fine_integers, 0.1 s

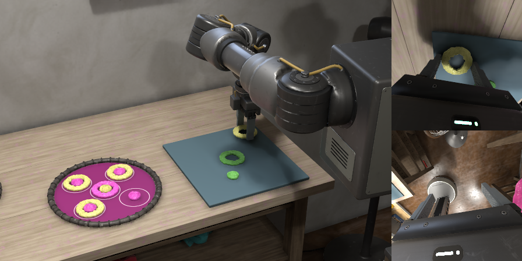R 448 -379 327, 0 0 -100, 0 -100 0, 110. L 596 168 32, 0 0 -100, -100 0 0, 71. Camera -933 779 1010, 82 -25 -51, -29 -96 -1
44817,-37863,32661,-31412,0,16,11000,59614,16840,3236,-22239,22170,0,7117

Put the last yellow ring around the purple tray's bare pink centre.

44773,-37853,32687,-31414,23,7,11000,58363,19198,4921,-22244,22190,-8,7099
